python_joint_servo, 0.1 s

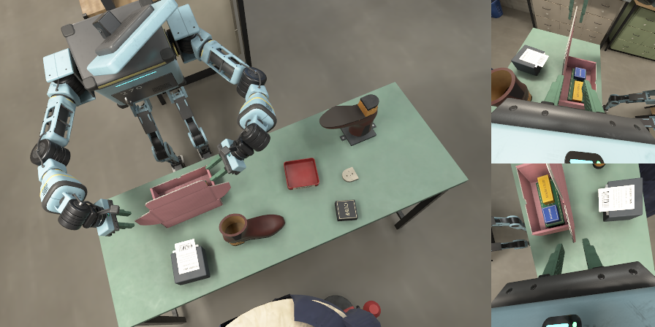R joints 118 23 -71 46 -79 95 -65, 666 -187 232, 0 42 -91, 100 1 1, 36. L joints 107 31 -54 61 -64 84 -59, 639 143 282, 1 -83 -55, -100 -1 -1, 36. Torso joints 411. Base. Camera 1157 187 1376, -42 6 -91, 36 93 -10
right.servo_j([2.064, 0.407, -1.238, 0.811, -1.385, 1.666, -1.132])
right.gripper.move(0.036)
left.servo_j([1.862, 0.540, -0.940, 1.064, -1.112, 1.472, -1.027])
left.gripper.move(0.036)
torso.move(0.411)
base.move(0.000, 0.000, 0.000)

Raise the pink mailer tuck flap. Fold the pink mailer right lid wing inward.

right.servo_j([2.064, 0.408, -1.238, 0.813, -1.384, 1.666, -1.131])
left.servo_j([1.909, 0.464, -0.919, 0.884, -1.087, 1.513, -1.104])
